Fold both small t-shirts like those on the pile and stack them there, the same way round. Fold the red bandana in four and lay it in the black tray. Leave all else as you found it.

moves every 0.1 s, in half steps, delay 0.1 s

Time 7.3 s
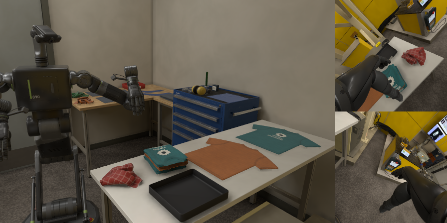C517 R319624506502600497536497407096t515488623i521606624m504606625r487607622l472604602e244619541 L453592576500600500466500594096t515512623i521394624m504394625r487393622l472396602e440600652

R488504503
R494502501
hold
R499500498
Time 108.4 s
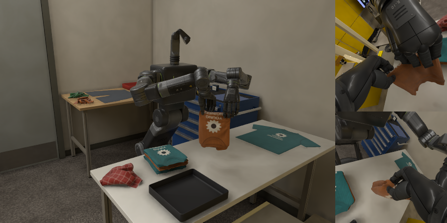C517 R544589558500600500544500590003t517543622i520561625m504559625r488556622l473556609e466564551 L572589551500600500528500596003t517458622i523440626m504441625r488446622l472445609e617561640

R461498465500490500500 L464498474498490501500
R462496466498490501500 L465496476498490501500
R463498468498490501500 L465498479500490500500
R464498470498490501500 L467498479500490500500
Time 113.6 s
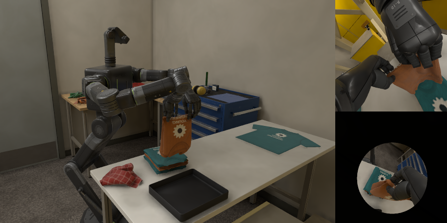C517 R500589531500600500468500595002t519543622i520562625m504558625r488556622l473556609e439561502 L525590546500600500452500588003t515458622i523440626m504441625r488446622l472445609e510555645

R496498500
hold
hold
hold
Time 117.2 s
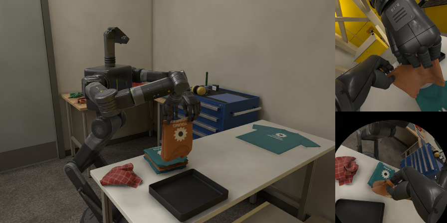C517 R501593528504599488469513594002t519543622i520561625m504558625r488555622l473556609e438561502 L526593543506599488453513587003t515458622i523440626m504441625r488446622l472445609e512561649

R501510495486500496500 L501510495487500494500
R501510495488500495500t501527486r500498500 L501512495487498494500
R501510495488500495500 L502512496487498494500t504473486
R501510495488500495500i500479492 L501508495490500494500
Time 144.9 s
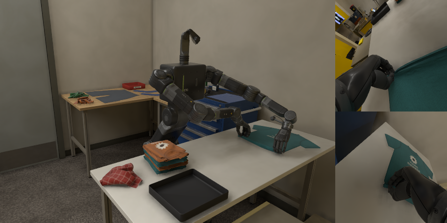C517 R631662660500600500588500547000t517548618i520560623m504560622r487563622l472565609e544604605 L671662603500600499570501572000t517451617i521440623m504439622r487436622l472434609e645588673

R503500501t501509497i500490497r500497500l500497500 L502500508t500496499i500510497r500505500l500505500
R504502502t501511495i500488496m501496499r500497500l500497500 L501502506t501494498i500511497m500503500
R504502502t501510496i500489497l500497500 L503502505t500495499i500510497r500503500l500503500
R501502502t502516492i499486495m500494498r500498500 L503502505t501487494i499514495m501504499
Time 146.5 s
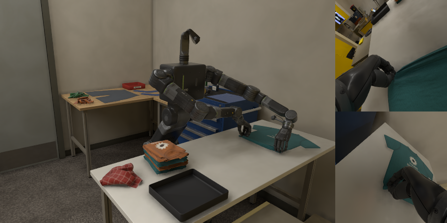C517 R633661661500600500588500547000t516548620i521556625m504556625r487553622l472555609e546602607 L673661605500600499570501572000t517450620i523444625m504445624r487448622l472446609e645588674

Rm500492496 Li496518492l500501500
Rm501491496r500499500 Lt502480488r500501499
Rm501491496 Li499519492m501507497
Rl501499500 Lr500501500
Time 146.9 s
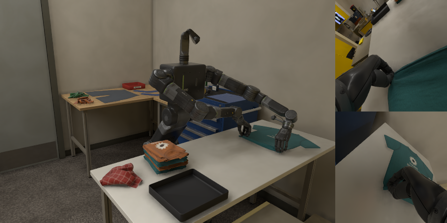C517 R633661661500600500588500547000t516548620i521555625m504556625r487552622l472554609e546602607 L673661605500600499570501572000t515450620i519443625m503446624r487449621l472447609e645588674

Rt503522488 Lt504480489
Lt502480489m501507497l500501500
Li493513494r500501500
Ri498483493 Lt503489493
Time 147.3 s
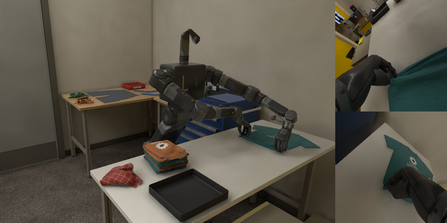C517 R633661661500600500588500547000t516549620i521556625m504556625r487552622l473553609e546602607 L673662605500600500570500572000t516440616i523454622m504450622r487450622l472448609e645588674

Rm500490496r500499499 Lt503490494
Ri499482492 Li499511495
Rt505522488
Rl500499500
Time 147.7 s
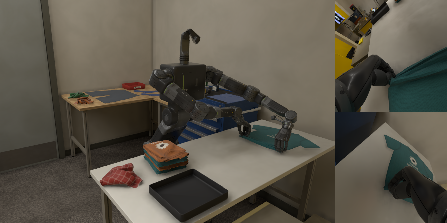C517 R633661661500600500588500547000t514549621i516556625m503555625r487551621l473552609e546602607 L673662605500600500570500572000t512441616i519455621m503450623r487450622l472448609e645588674

Li501509496
Rt505523487 Lt506489494
Rr500499500
hold
Ri503481492
Ll500501500
hold
R496498498500502500500 L497492499
R494488497 L497484499
R494478497501500497500 L496474498499500503500
R494470497502500496500 L494466497498500504500r500501500
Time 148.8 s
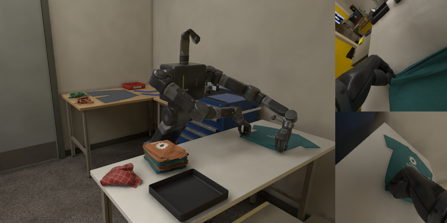C517 R633660661500600500588500547000t515550620i517557625m503555625r487550621l473552609e546602606 L673660605500600500570500572000t512441616i519455622m503450623r487450622l472449609e646587675

R491466496502500496500 L491464496495498503500
R488464495502500496500 L488464495497498502500e514482520
R487464494 L484464493498500504500
R485464490501500497500 L484462488498500504500
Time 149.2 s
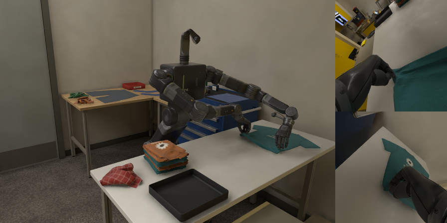C517 R632654660503600502588496547000t515550620i517557625m503555625r487550621l473552609e544601602 L672654604498600497569503572000t512441616i519454622m503450623r487451622l472449609e648583678

R482466489501500497500 L481466488497498502500
R479468487501500497500 L480468489497498502500r500498500l501498500
R476472486 L477470488t504497499i501504497m501502499
R475474484501500497500 L477472488498500504500t503505504i502499499m501500501
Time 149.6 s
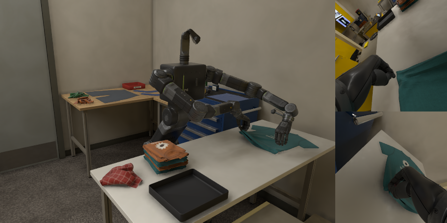C517 R629648657505600503588495547000t515550620i517557625m503555625r487550621l473552609e542600596 L669648601496600495569506572000t512441616i519455622m503450623r487450622l473448609e650582681

R478476485 L479476487497498502500t502513508i502495501m500498502
R479480487e489490476 L480480489t500518509i502493501m500496502
R484486493 L484486493498500501500i501495502m500497502
Lt499517507i501496502m500498501
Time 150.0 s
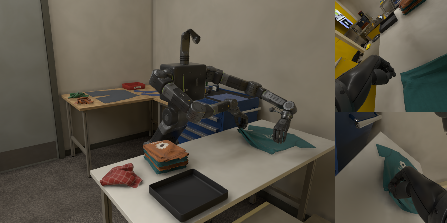C517 R625644654506600503588493547000t515550620i517557625m503555625r487550621l473552609e539598592 L665644598495600494568508573000t514441618i522451621m503449625r487449622l473447609e651581682

Lt498517506i501496502
R497498499 Li502497502
Lm500498501
Lt497517505i502497501m499498501
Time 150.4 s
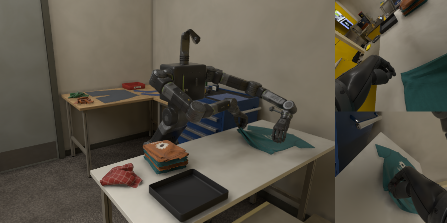C517 R624643654506600503588494547000t515550620i517557625m503555625r487550621l473552609e539598592 L665643598494600494568509573000t514442618i524451623m503449625r487449622l473447609e651581682

Lt497517505i502496501r500499500l500499500
R498498501 L494498501t496518506i502494503m499496502r500498500l500498500
L490498503501502497500t496522506i503490503m500493502r500493500l500495500
L490500506502504496500t496519505i502491502m500494502r500496500
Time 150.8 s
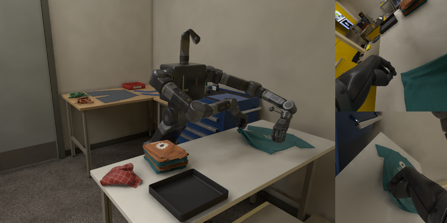C517 R624643654506600503588494547000t515550620i517557625m503555625r487550621l473552609e539598592 L664644599494600494568508572000t513454622i526445625m502447626r487447622l473445609e651581683

L491500505t497515502i499493500m500493501r500493500l500492500
L490502503503502498500t500505501i499497501m501498500r500498500l500496500
L489506504503502498500t502505500i498496500m501495499r500494500l500494500
L489508504502504496500t502501500i499500500m501498499r500498500l500498500
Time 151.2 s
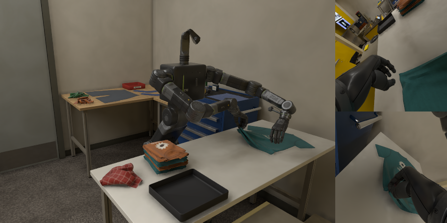C517 R624643654506600503588494547000t515550620i517557625m503555625r487550621l473552609e539598592 L662645599496600496570506571013t511468624i525438626m503441626r487441622l473438609e651581683

L489510504t502504500i499496500m500494500r500494500l500495500
L490512503502504496500t502501500i498499500m500498500r500498500l500498500
L489516504503504498500t502505500i498495500m500494500r500494500l500495500
L488516503503504498500t501502500i498498500m500498499r500498500l500498500
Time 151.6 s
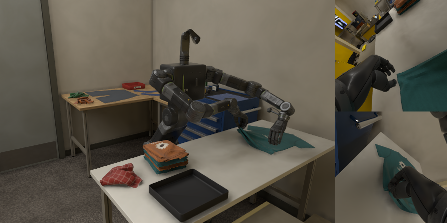C517 R624643654506600503588494547000t515550620i517557625m503555625r487550621l473552609e539598592 L661648600498600498572503569020t513471624i523435625m503436626r487436622l473434609e650582683

L488518503502504496500t501505500i499495500m500495500r500495500l500495500
L489518502502504496500t501502500i499498500m500498500r500498500l500498500
L490518503502504496500t501505500i499495500m500495500r500495500l500495500
L492518502502504499500t501502500i499498500m501498500r500498500l500498500
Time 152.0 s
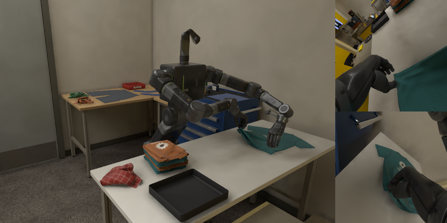C517 R624643654506600503588494547000t515550620i517557625m503555625r487550621l473552609e539598592 L660652601500600500574501568029t515475624i521431626m503431626r487431622l473429609e650583682

L491522501502504499500t500505500i500496500m501495500r500495500l500495500
L491526501500506500500t500501500i500499500m500498500r500498500l500499500
L494532501t500505500i500496500m500496500r500495500l500495500
L496538500500504500500
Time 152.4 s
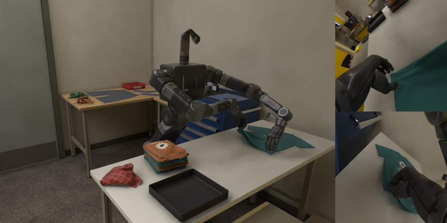C517 R624643654506600503588494547000t515550620i517557625m503555625r487550621l473552609e539598592 L658657601500600500576500565036t515479624i521427626m504427626r487427622l472425610e648586680

L497534502
hold
Lm500499500
hold
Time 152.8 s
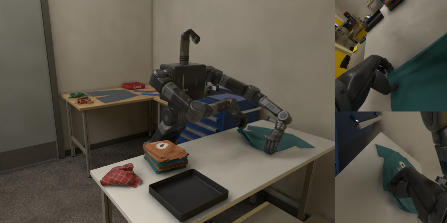C517 R624643654506600503588494547000t515550620i517557625m503555625r487550621l473552609e539598592 L658661601500600500577500564041t515481624i521425626m504425626r487424622l472422609e647588678

L498504501
hold
Lt500501501
Lt500498501i500502500m500502500r500502500l500502500
L499502503t500494499i500504499r500507500l500507500
L500502504t501487498i500507499m500504499r500507500
L501502506t501482496i500509498m500505498r500506500l500505500
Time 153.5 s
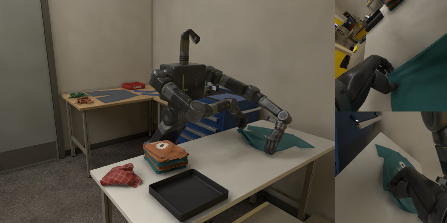C517 R624643654506600503588494547000t515550620i517557625m503555625r487550621l473552609e539598592 L659661601500600500577500564036t515479624i521428625m504427625r487428622l472427610e647588678

L501502506i500508499m500505499l500503500
L501500506t501490498i500506499m500505500r500504500l500504500
Li500504500m500504500r500504500l500504500
L503498505t500495500i500504500m500504500r500504500l500504500
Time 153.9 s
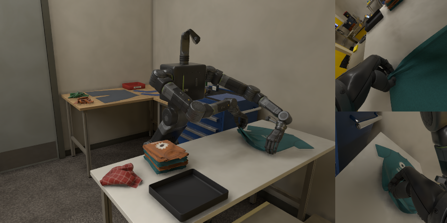C517 R624643654506600503588494547000t515550620i517557625m503555625r487550621l473552609e539598592 L659662602500600500577500564012t516462621i521437624m504433624r487434622l472432610e647588679

L503498505t500496499i500504499m500504499r500504500l500504500
L503498505t500495499i500505499m500504500r500504500l500504500
L502498503i500505499m500504500r500504500l500504500
L502498503t500496499
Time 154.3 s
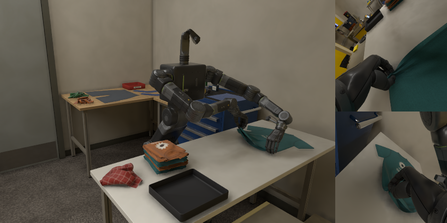C517 R624643654506600503588494547000t515550620i517557625m503555625r487550621l473552609e539598592 L660662602500600500577500564005t516459621i521440624m504438624r487439622l472437610e647588679

L500498504t500496499i499505499m500503500r500502500l500502500
L500498504t500495499r500502500l500502500
L500498504i500505499m500503500
L502498503t500494498i500506499m500503499r500502500l500502500
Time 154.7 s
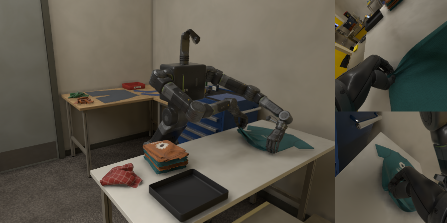C517 R624643654506600503588494547000t515550620i517557625m503555625r487550621l473552609e539598592 L661662603500600500577500564003t516458621i520441624m504440624r487442622l472440610e647588679

L502500503m500504499r500502500l501502500
L502500503t500493498i500507498r500502500l501502500
L500500504r500502500
L500500504m500504499l500502500
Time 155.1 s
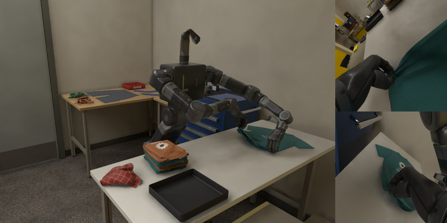C517 R624643654506600503588494547000t515550620i517557625m503555625r487550621l473552609e539598592 L662662603500600500577500564001t516458622i521442624m504441624r487444622l473442610e647588679

Lt500492497i499507498
Lr500501500
Li499508498
hold
Lt501491497m500504499r500501500l500501500
Li500508497
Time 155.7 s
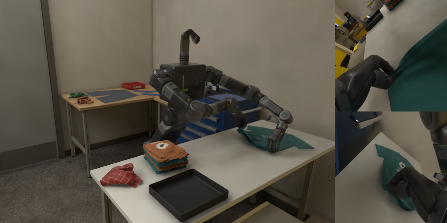C517 R624643654506600503588494547000t515550620i517557625m503555625r487550621l473552609e539598592 L662661604499600500577500564001t516458622i521443625m504442625r487446622l472445610e647588679

Lm501505498r500501500
Lt501490496i500509497r500501500l500501500
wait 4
R496496500t504520490i503482493 L497490499
Rt504516492i503484494m501492496 L496480498498498501500e507486505
R495496499t503513494i502485495m501493497 L496468493497498502500
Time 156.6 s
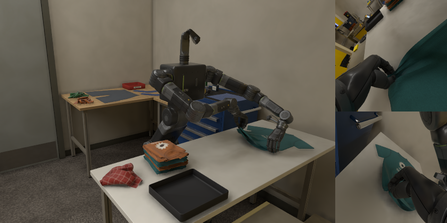C517 R624643654506600503588494547000t515550621i519556626m503555625r487550621l473552609e539598592 L662660604499600500576501565000t517458622i522443625m505443625r487447622l472446610e648587680

R494498497t502512495i501487495 L496462493497496502500
R494496497t502510495 L495458491497498502500
R494496497t502510496i500488495l500499500 L496460493498496504500
R495496499502500499500t501509496m501494497r501499500 L498464492498498504500
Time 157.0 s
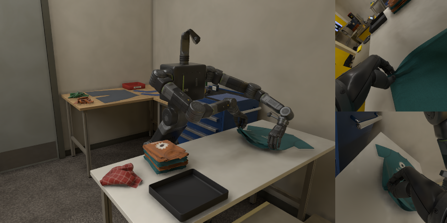C517 R623643654506600503588494547000t516549621i522556626m504555626r487550621l473552609e538598591 L661653602498600498575503566000t517458622i522443625m505443625r487447622l472446610e649584682

R492496498i498489496 L496468493498498504500
R484490493t501509496i498490496 L489470488497498502500
R476482486t501508496 L482470485497498502500
R468476481501500497500 L476466479497496502500
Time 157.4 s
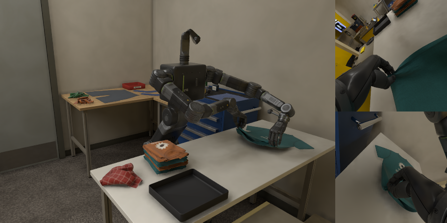C517 R621641652506600504588493547000t516549621i521556626m504555626r488550622l473551609e536598589 L660647600496600496574506567000t517458622i522443625m505443625r487447622l472446610e650582682

R466474478 L475464477498496504500
R464472477t501508497 L473462476496496505500
R463468475 L472460475496498505500
R461468476501500497500 L469458474496498505500
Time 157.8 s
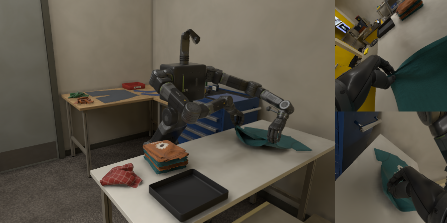C517 R615636648507600504588492547000t516549621i521556626m504555626r488550622l473551609e531597582 L655640595493599493572510569000t517458622i522443625m505443625r487447622l472446610e651581682

R459466473 L467456471496496505500e502484492
R456466472 L464456470494496506500e503480494
R455462470502500499500 L464454470494496506500e501484495
R454462469 L461454469494496506500
